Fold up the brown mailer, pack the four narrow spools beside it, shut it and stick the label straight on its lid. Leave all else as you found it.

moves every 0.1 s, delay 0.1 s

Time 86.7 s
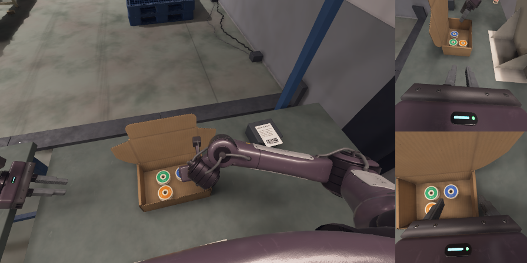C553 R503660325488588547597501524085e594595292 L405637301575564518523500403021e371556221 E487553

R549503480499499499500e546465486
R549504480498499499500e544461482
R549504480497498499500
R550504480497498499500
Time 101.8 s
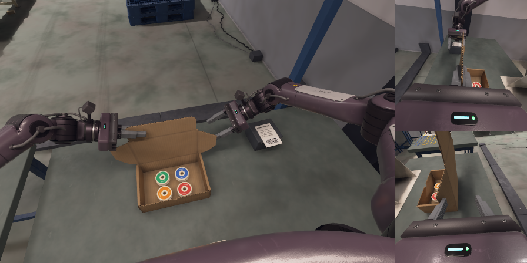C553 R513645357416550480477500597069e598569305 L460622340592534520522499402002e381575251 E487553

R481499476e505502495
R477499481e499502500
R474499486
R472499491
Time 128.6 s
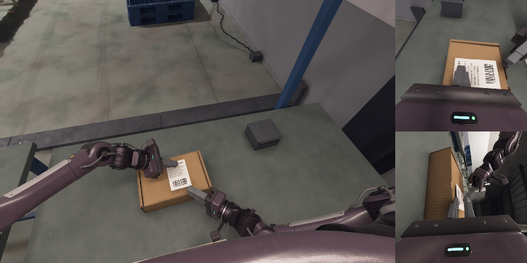C553 R496665309416513553495402517012e605599273 L480668336574564522528500404000e397593259 E487553

R521485502 L504492486500500500500
R521484502 L506497478
R521484501e514480503 L504505482
R521485502 L501511493
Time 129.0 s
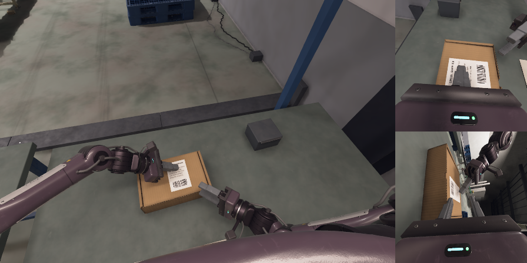C553 R505658309416513553495402517050e613590272 L482666329573565521528500404000e394593254 E487553

R521486503 L500509499
R521486503 L499504499
R521485503 L498499497
R520485503 L499494494
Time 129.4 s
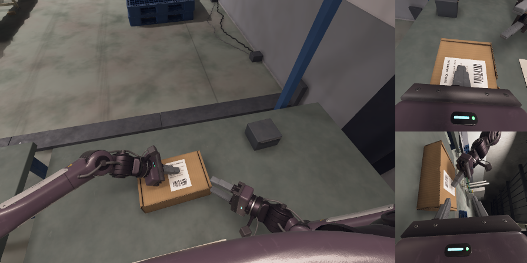C553 R515652311416513553495402517050e618581272 L482668329574564522528500404000e394594254 E487553

R520485502 L504492486
R521484501 L506496478
R521484501 L504505482
R521485502 L501511493
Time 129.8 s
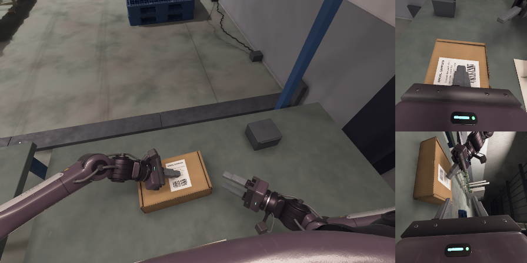C553 R524645312416513553495402517050e623571269 L484666322573565521528500404000e392594250 E487553

R521486503 L499509499
R519486503 L499504499
R511491501 L499499497
L500493494
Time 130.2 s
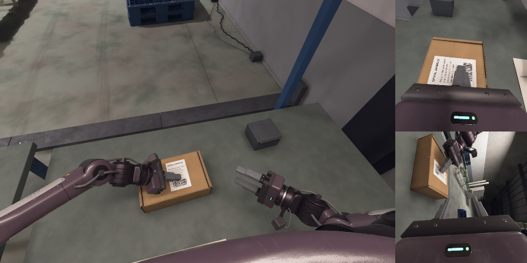C553 R533640314416513553495402517050e626563268 L484668322574564522528500404000e392595250 E487553

L503492486
L505497478
L505506482
L501511493
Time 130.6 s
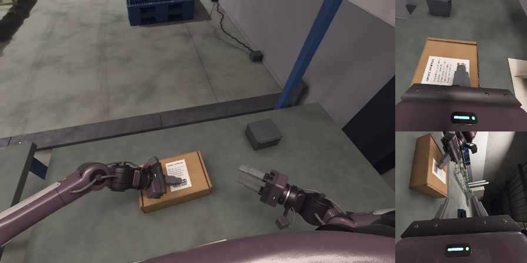C553 R533639314416513553495402517050e626563267 L486667316573565521528500404000e391595246 E487553

L500508499
hold
L498505498
L497503498
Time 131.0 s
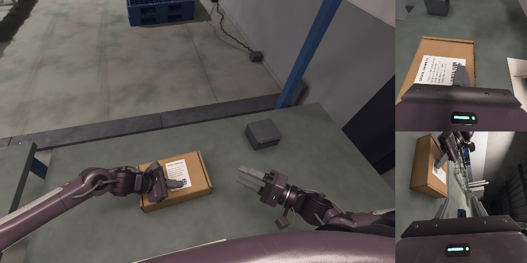C553 R533639314416513553495402517050e625563268 L487668316574564522528500404000e391595246 E487553

L495489497e494492500
L490474496500500501540e487485497
L477467492500500500540e479478488
L463471485500500500540
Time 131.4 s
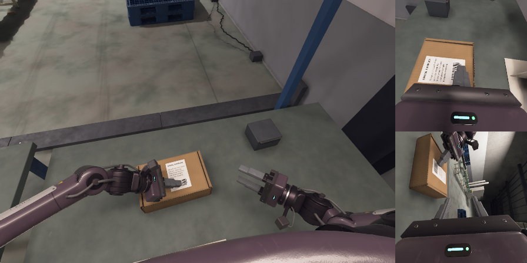C553 R533639314416513553495402517050e626563267 L483661314573564522528500404000e385589243 E487553

L456472484500500500540
L455472483500501499540
L455472484500501499540
L456473485500500500500
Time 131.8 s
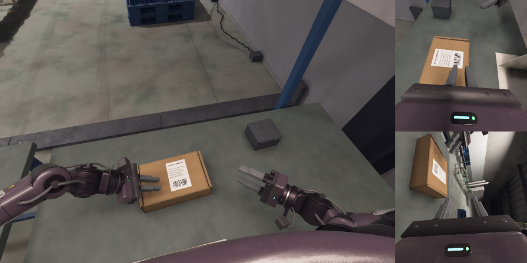C553 R533639314416513553495402517050e626563268 L464649308573564521528500404032e376576231 E487553

L457473484
L460475485
L475484490
L492495496
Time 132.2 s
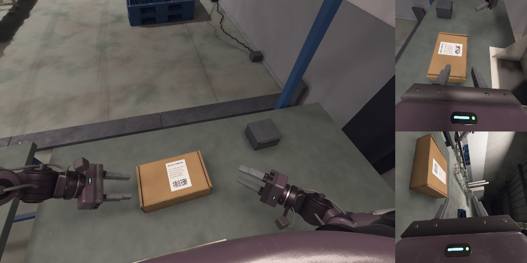C553 R533639314416513553495402517050e626563268 L447638302573565522529500404050e371563220 E487553

hold
hold
hold
hold
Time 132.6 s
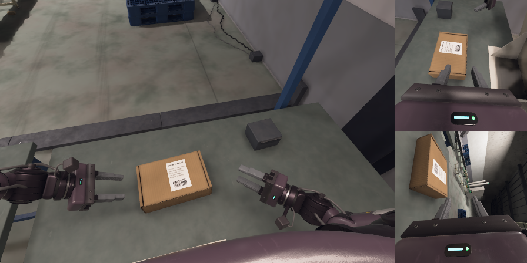C553 R533639314416513553495402517050e626563267 L446638301573564522528500404050e371563220 E487553

hold
hold
hold
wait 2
L501499498
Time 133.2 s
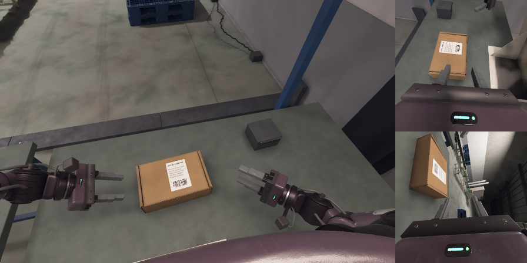C553 R533639314416513553495402517050e626563268 L446638301573564522528500404050e371563220 E487553

hold
hold
hold
hold
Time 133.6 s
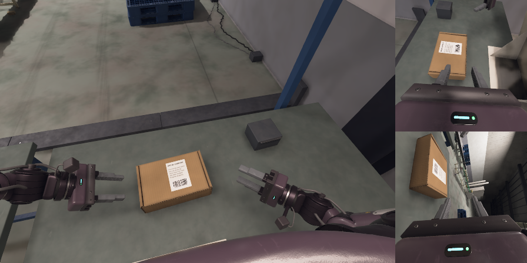C553 R533639314416513553495402517050e626563268 L446638301573564522528500404050e371563220 E487553

hold
hold
hold
hold
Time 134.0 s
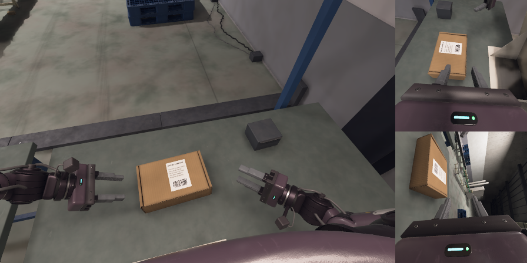C553 R533639314416513553495402517050e626563268 L446638301573564522528500404050e371563220 E487553

hold
hold
hold
hold
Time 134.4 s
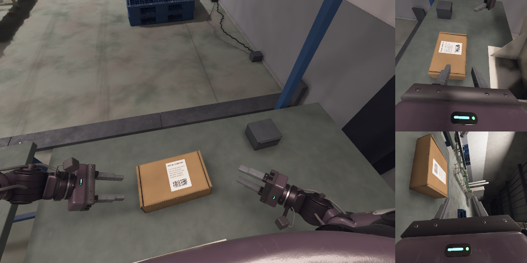C553 R533639314416513553495402517050e626563268 L446638301573564522528500404050e371563220 E487553

done
